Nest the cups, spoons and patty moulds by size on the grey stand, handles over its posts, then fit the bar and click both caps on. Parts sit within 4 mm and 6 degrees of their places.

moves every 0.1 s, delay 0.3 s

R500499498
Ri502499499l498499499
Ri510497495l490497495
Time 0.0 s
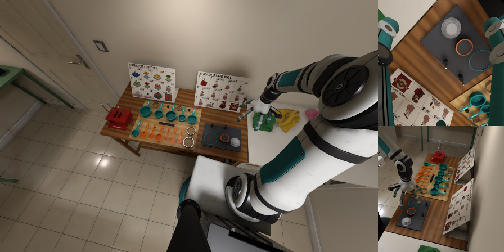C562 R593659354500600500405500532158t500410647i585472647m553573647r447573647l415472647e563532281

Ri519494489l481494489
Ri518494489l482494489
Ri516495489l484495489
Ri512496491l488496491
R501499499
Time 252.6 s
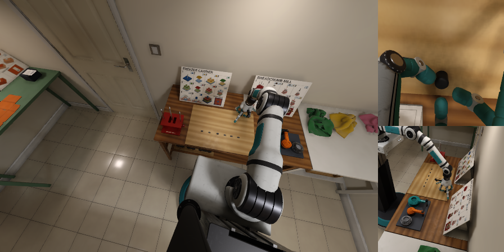C562 R615732406500600500451500587031t500476633i613463629m514519633r486519633l387463629e584606331

R500504499
hold
hold
hold
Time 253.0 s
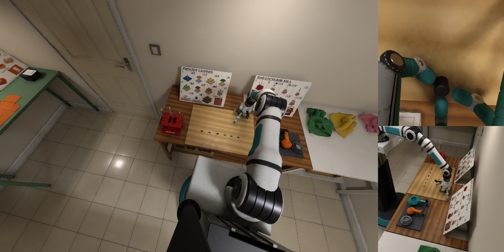C562 R615736406500600500451500587031t500476633i613463629m514519633r486519633l387463629e585610332

Rt500504500m498497500r502497500
Rt500505500m497496500r503496500
Rt500505500m497496500r503496500
Rt500505500m497496500r503495500
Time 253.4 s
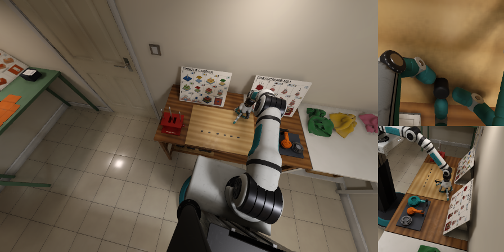C562 R615737406500600500451500587031t500476633i613463629m514519633r486519633l387463629e585610332

Rt500505500m497496500r503495500
Rt500505500m497496500r503495500
Rt500501499m499499499r501499499
Rt500503497i498501502m498498497r502498497l502501502
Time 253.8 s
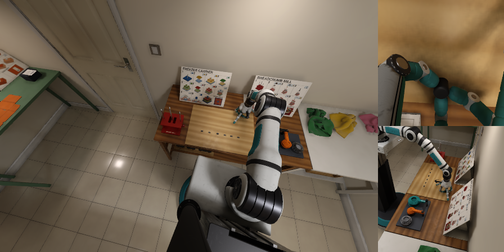C562 R615737406500600500451500587019t500483633i613463629m510514633r490514633l387463629e585610332

Rt500505495i494502505m497496495r503496495l505502505
Rt500506495i494502505m496495496l506502505
Ri494502505l506502505
Ri494502505m497496497r503496497l506502505
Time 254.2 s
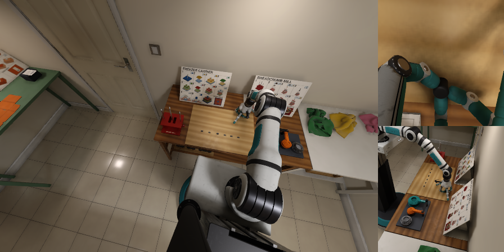C562 R615737406500600500451500587016t500484633i612464630m510513633r491513633l388464630e585610332

Ri494502505l506502505
Ri494502504l506502505
Ri494502504
Ri493502504
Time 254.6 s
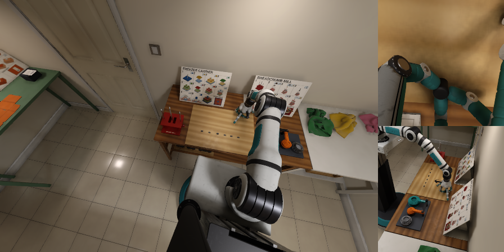C562 R615737406500600500451500587015t500484632i604466636m509513632r491512632l395466636e585610332

R501497499i493502504
R501493499
R503487497500498500500i494502503
R507481494500495500500i495502502
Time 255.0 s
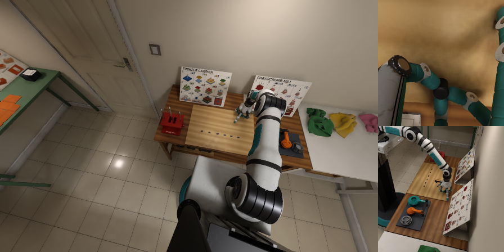C562 R615736406500600500451500587015t500484632i598468640m509513632r491512632l400468640e585610332

R516478488500492500500
R527480482500489500500
R537483476500487500500
R543486472500487501500
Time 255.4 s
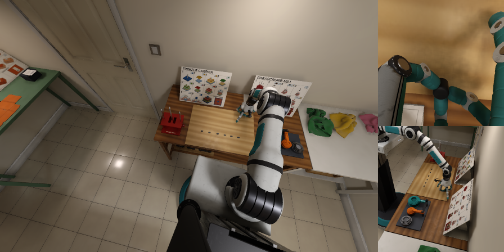C562 R617730405500600500447500585015t500484632i591471644m509513632r491512632l400468640e585605331

R545486471500487500500
R545487470499487500500
R545487471499487500500
R545488471500488500500
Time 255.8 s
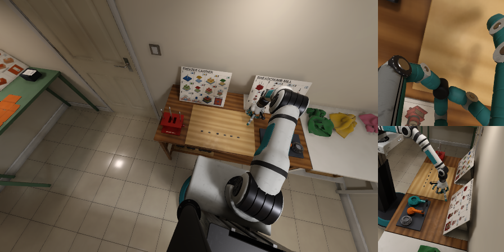C562 R633724394499600500432499574015t500484632i590471645m509513632r491512632l400468640e593597326

R545487471500488499500
R545487470500487499500
R545487471500487500500
R545487471500487500500
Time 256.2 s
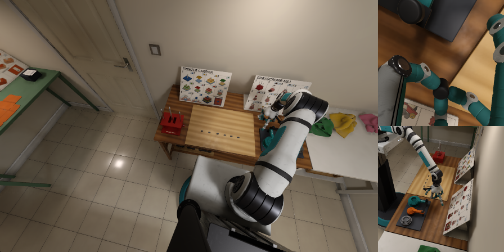C562 R652719382500600500420499559015t500484632i590471645m509513632r491512632l400468640e602594319

R543488472500487500500
R541489473500487500500
R537492475500488499500
R531496479500488499500
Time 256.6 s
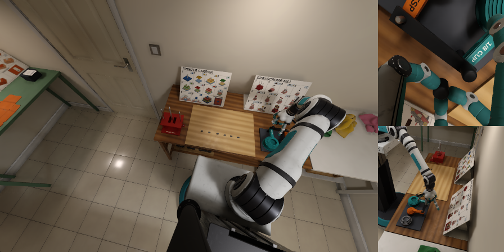C562 R672714370500600500409499542015t500484632i590471645m509513632r491512632l400468640e611593311

R521502486499490499500
R511507492499493500500
R503507497500496500500
R500503498
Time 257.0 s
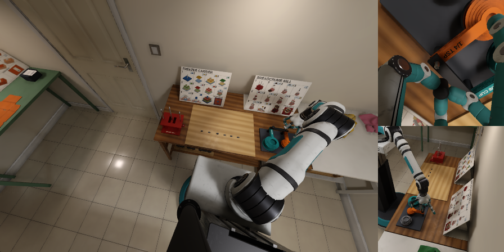C562 R687711361500600500403500525015t500484632i590471645m509513632r491512632l400468640e617596305

R499500499
hold
hold
hold
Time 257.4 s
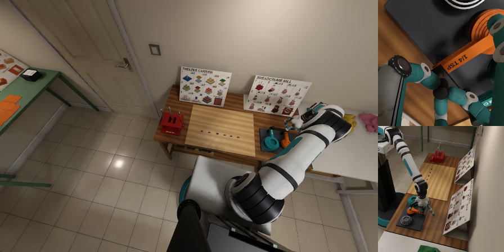C562 R689714359499600500402499520015t500484632i590471645m509513632r491512632l400468640e619601304

hold
R497498500
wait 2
R499499499
hold
Ri499500501m498495496
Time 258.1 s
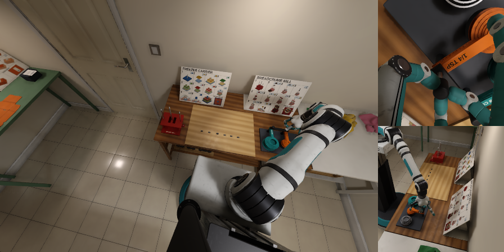C562 R688714360500600500402500520015t500484632i590471645m509513632r491512632l400468640e619600304

R500501499501500500500
R501503499501499501500
R500503499
R499503499
R499503500
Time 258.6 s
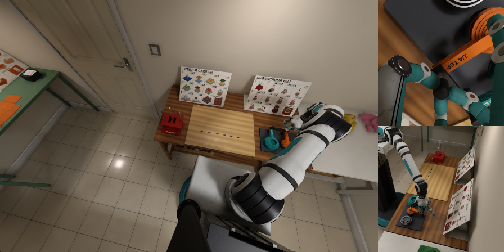C562 R688715359499600501402499520015t500484632i589471645m510512632r491512632l400468640e619601304

R499504500
R499503499
R499502499
hold
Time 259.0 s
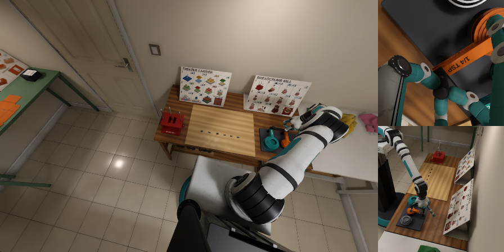C562 R689717360499600501402499519015t500484632i589471645m510512632r491512632l400468640e620603304

hold
hold
R499501499
R499504499
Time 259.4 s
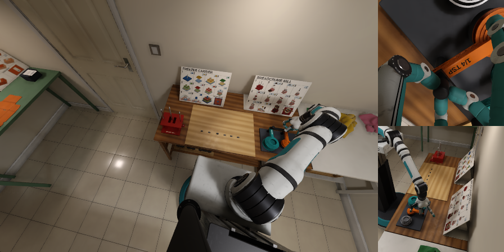C562 R689718360499600501402498519015t500484632i589471645m510512632r491512632l400468640e620604304

R499507499m497496497
R499506499
R499506499
R498507499
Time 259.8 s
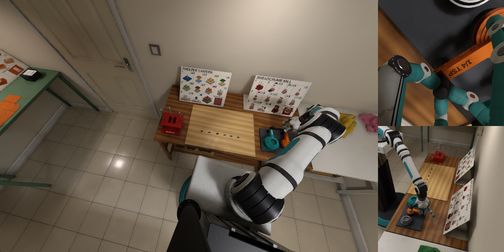C562 R689719360499600501402498519015t500484632i589471645m510512632r491512632l400468640e620605304

hold
hold
R498502499
R498499499
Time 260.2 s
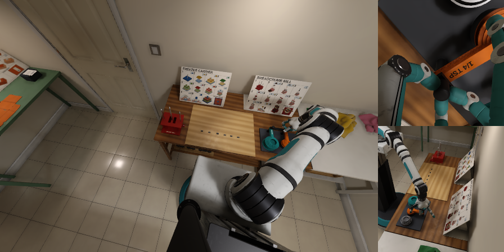C562 R689720360499600501402499519015t500485631i589471645m510513631r491512631l400468640e620607305

R499497499
R499496499
R499496499
R499496499
hold
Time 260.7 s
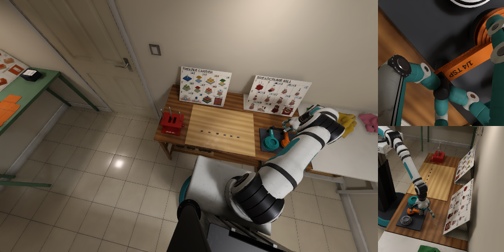C562 R689720360499600501402499519015t500484631i589471645m510513632r491513632l400468640e620606305

hold
Rt500504498m497497498r502497498
Rt500501499m499499499r501499499
Rt500499500m500500499r500500499
Rm501500499r500500499
Rt500499499m501501499r499501499
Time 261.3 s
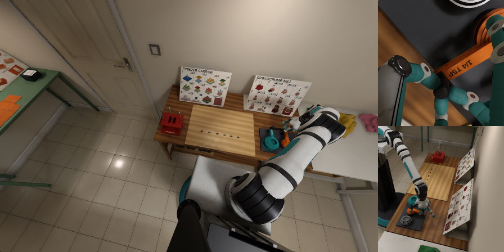C562 R689719359499600501402499519016t500484632i589471645m510513633r491513633l400468640e620605304

Rr499501500
Rt500497499m502503500r498503500
Rt500494500i508497496m503504500r496505500l496499497
Rt500495501i515495492l494498495
Ri515495491m501503500l494498495
